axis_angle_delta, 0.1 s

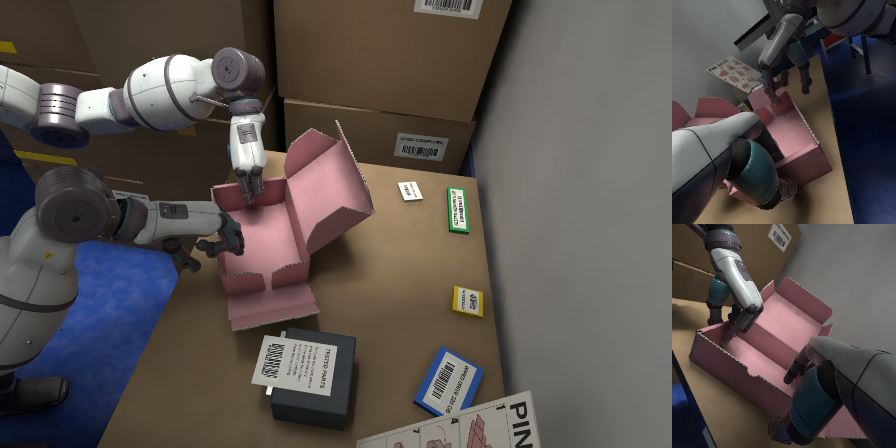R 709 -58 815, 20 3 -98, 97 15 20, 38, tips 22 17 153, 22 98 155, 8 54 93. L 774 121 783, 0 -8 -100, -14 99 -8, 2, tips 23 -36 153, 26 -62 154, 9 -56 79. Base. Camera 808 -544 1415, 16 66 -74, 98 -18 5

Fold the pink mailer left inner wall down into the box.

right position: -3.0 -0.2 -1.5; rotation: 0.17 0.10 -0.98 2.5; gripper: 3.9; thumb: 0.0 0.0 0.0; index: 0.0 0.0 0.0; middle: 0.1 0.0 0.0
left position: 0.0 0.0 -0.1; rotation: 0.22 -0.05 -0.97 3.1; gripper: 0.0; thumb: 0.0 -0.4 -0.1; index: 0.0 0.4 -0.1; middle: 0.0 0.1 0.3
base: 0.0 0.0 0.0
